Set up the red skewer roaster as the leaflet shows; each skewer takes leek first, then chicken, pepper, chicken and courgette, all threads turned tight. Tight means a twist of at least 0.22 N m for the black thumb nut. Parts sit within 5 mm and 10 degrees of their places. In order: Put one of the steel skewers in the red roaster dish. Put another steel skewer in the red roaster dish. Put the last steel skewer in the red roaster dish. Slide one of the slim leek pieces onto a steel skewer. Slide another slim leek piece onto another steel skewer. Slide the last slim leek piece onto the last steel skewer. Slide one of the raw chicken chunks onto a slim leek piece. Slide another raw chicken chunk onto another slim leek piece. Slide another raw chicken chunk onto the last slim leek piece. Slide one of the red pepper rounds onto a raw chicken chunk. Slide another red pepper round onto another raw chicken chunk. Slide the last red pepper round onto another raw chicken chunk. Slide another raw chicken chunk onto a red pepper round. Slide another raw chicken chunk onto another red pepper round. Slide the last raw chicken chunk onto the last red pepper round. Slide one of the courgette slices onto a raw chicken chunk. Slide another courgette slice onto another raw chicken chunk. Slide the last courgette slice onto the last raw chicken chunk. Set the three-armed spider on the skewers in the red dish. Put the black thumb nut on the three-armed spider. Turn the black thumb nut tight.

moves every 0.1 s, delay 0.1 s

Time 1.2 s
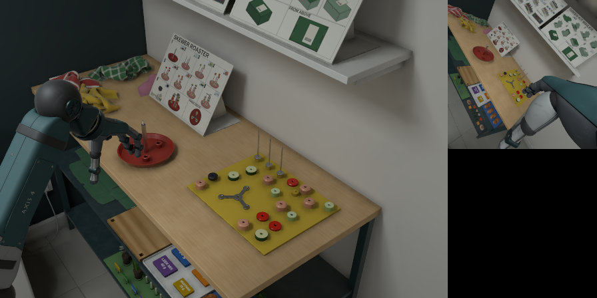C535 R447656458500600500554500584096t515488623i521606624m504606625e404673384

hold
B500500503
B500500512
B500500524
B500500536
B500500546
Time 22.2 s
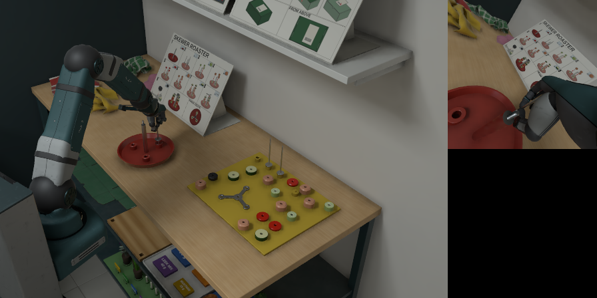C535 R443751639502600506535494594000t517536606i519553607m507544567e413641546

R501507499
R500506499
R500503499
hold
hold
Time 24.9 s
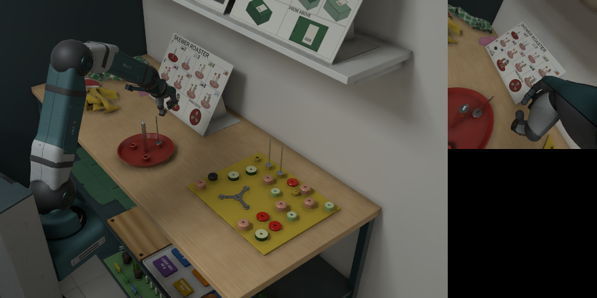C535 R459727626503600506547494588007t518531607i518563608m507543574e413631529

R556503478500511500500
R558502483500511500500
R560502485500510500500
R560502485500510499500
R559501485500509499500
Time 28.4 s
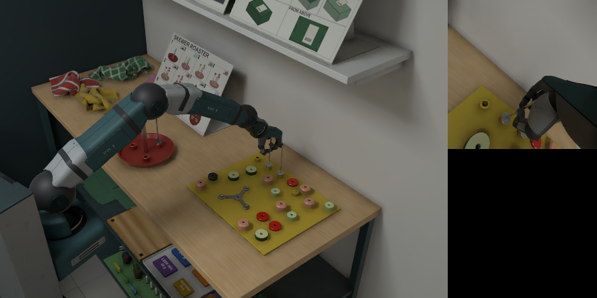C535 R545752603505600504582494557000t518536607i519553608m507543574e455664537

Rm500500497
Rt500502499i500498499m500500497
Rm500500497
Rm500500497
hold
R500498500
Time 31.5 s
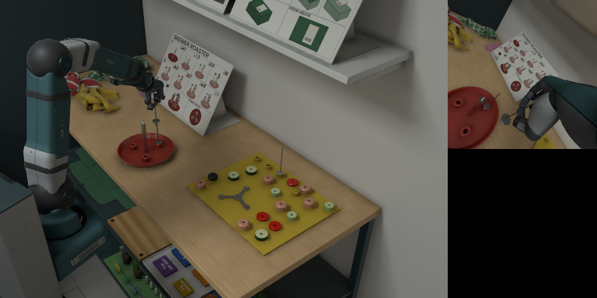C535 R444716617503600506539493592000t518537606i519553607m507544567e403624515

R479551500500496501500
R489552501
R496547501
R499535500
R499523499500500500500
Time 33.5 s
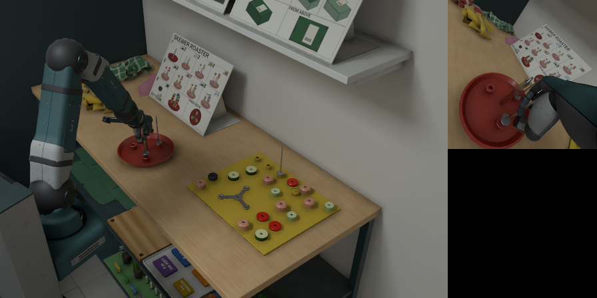C535 R434749617502600506533494594000t518537606i519553607m507543568e408631532

R500505499
R500507498
R500506498
hold
hold
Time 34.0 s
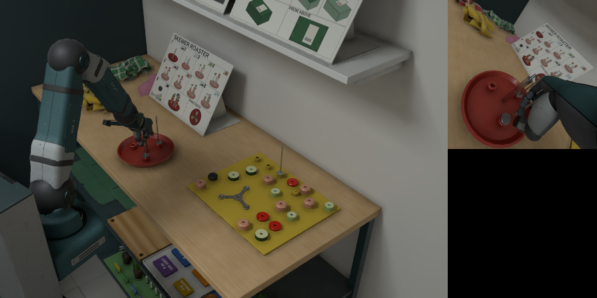C535 R434751617502600506533494594000t518537606i519553607m507543568e408632533

R501500500
hold
Ri500499500
R500500500t500501500
Rt500499500i500501500
Rt500496500i500503499
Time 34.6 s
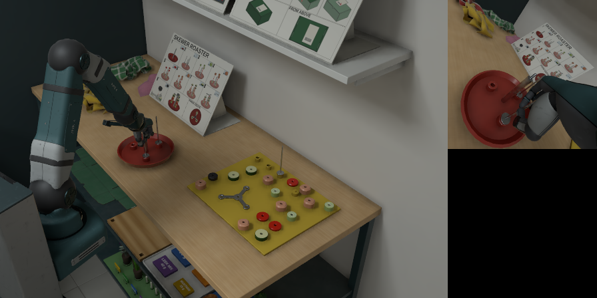C535 R434752617502600506533494594000t518536606i519553608m507543568e408632534

Rt500494501i499505499
Rt500493501i499509500m500500502
Rt500498500m500501503
Rm499501504
Rm499500504
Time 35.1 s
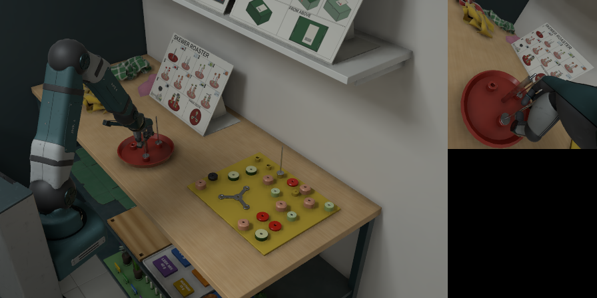C535 R434752617502600506533494594008t518531607i518563607m507544571e408632534

Rm500499503
Rm500500502
Rm500500501
hold
R500498500
R500486500
R500472500
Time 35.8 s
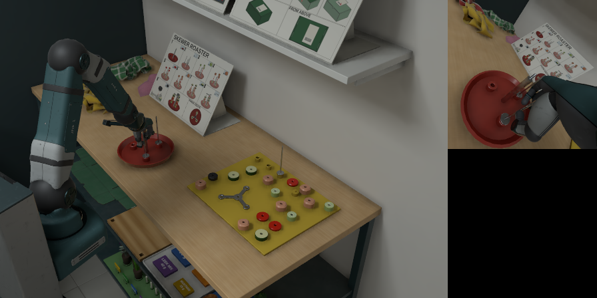C535 R434750617502600506533494594008t518531606i518563608m506543574e408631532

R501457499
R505450500500501500500
R521455502500504500500
R538467504500508500500
R550484506499510500500
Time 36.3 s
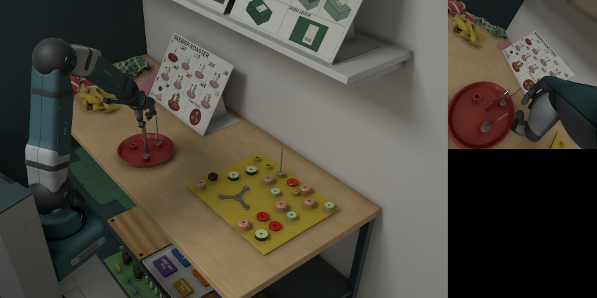C535 R439729617503600506537493593008t518531606i518563608m506543574e404626521

R557496505499510500500
R560502500500511500500
R560502495500511500500
R560502488500511499500
R560502484501511499500
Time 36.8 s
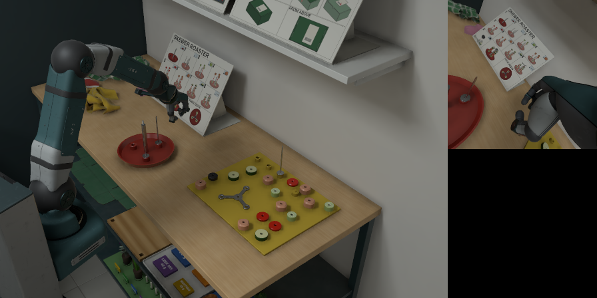C535 R468727618502600505554495584008t518531606i518563608m506543574e413629526

R559502482501511499500
R559502481500510499500
R559502480500510499500
R559502480500510499500
R558501480500510500500
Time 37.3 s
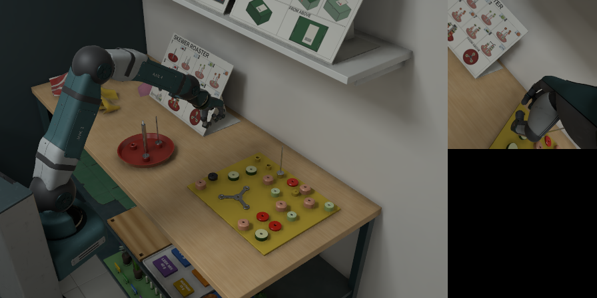C535 R498728609504600505569494572008t518531606i518563608m506543574e424634527

R558502480500509500500
R558502481500509499500
R558502481500508499500
R557501481500508499500
R557502480500508499500
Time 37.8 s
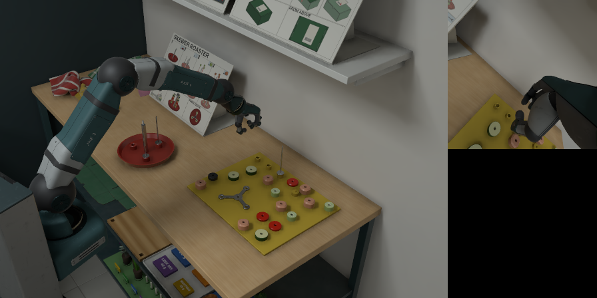C535 R531729599504600503581494559008t518531606i518563608m506543574e441644529

R555503481500508499500
R551506483500507499500
R539511487500505499500
R525516491500503499500
R511512496
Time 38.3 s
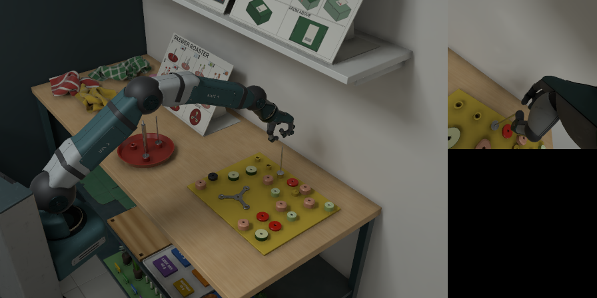C535 R553733592505600503586495550008t518531606i518563608m506543574e454657530

hold
hold
hold
R500511500
R500523500
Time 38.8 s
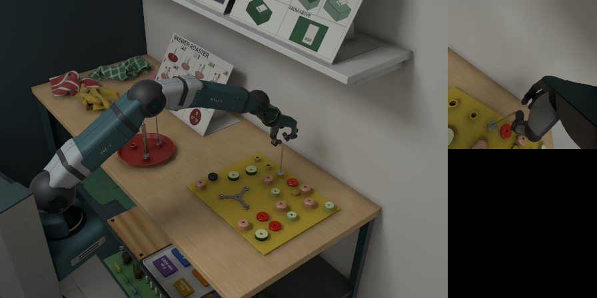C535 R554736591505600503587494550008t518531606i518563608m506543574e455658530

R500532500
R500535500
R500530500
R500523500
R500512500
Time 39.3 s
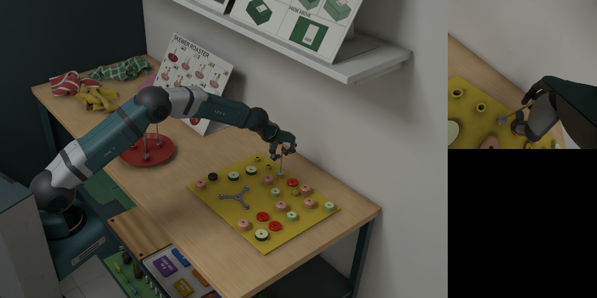C535 R554751591505600503587494550008t518531606i518563608m506543574e459664532

R499504500
hold
R500500500t500505500i500495500
hold
Ri500495500
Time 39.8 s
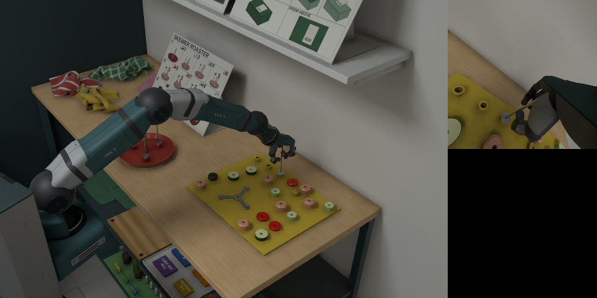C535 R554752591505600503586494550004t518533606i518561608m506543574e459665532

Ri501495500
Rt500501500i501495500
Rt500501500i501495500
Rt500498500i500497500
Rt500500499i500499499m500500499
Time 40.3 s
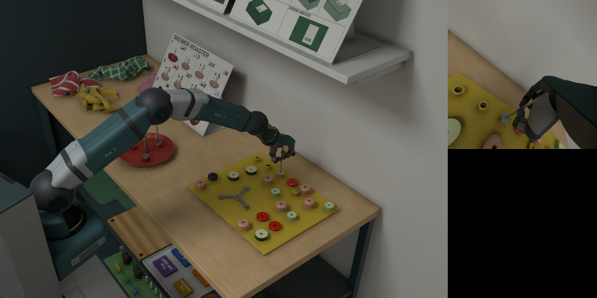C535 R554752591505600503586494550000t518536607i519554608m506543574e459665532

Rm500500497
Rt500503499i500498499
Rm500500497
Rm500500497
hold
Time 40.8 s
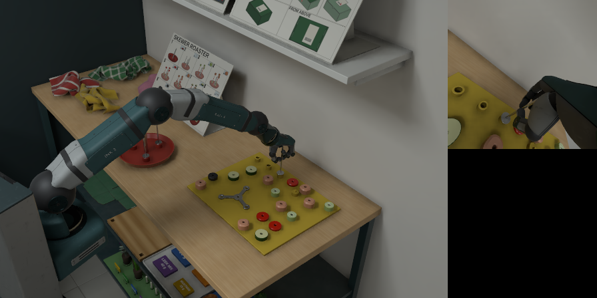C535 R554752591505600503586494550000t517536606i519553608m506544570e459665532

R500498500
R500491500
R499481500i500498499
R498467501
R494456502500499500500
R485450505500498500500
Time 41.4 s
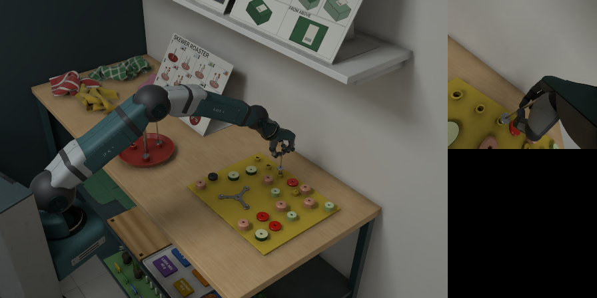C535 R554742592506600503586494550000t517536606i519553608m506544569e455659530

R474452508500497500500
R462461511500496500500
R453472515500494501500
R448482517499493501500t501503499m500500499
R445489518499492501500i501497499
